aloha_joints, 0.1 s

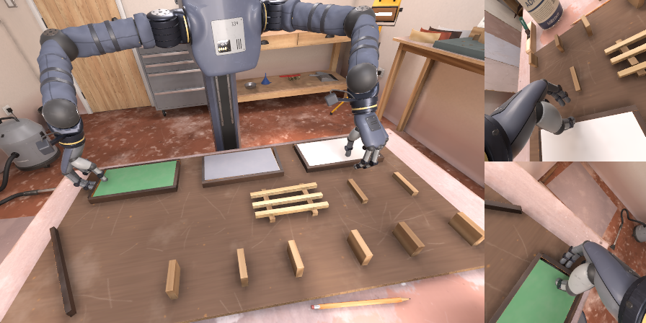R joints 76 89 -97 95 77 -74 114, 398 -555 37, 10 42 -90, -21 -88 -43, 31, tips 15 24 124, 24 70 125, 6 70 125, -10 40 66, -21 39 60. L joints 87 31 -104 73 72 -58 52, 660 179 63, -21 -1 -98, -98 -3 21, 31, tips 15 -24 124, 24 -70 126, 6 -70 125, -10 -40 66, -22 -39 60. Torso joints 630. Base. Camera 1025 -285 482, -74 24 -63, 36 93 -6
[1.522, 0.544, -1.809, 1.277, 1.256, -1.006, 0.910, 0.32, 0.015, -0.024, 0.124, 0.024, -0.070, 0.126, 0.006, -0.070, 0.125, -0.010, -0.040, 0.066, -0.022, -0.039, 0.060, 1.335, 1.551, -1.688, 1.662, 1.336, -1.298, 1.982, 0.32, 0.015, 0.024, 0.124, 0.024, 0.070, 0.125, 0.006, 0.070, 0.125, -0.010, 0.040, 0.066, -0.021, 0.039, 0.060, 0.630, 0.000, 0.000, 0.000]

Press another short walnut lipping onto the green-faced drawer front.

[1.522, 0.543, -1.809, 1.276, 1.257, -1.006, 0.909, 0.32, 0.016, -0.025, 0.125, 0.024, -0.070, 0.126, 0.006, -0.069, 0.125, -0.010, -0.040, 0.066, -0.021, -0.039, 0.059, 1.332, 1.545, -1.686, 1.676, 1.331, -1.302, 2.003, 0.32, 0.015, 0.024, 0.124, 0.024, 0.070, 0.125, 0.006, 0.069, 0.125, -0.010, 0.040, 0.066, -0.022, 0.039, 0.060, 0.630, 0.000, 0.000, 0.000]
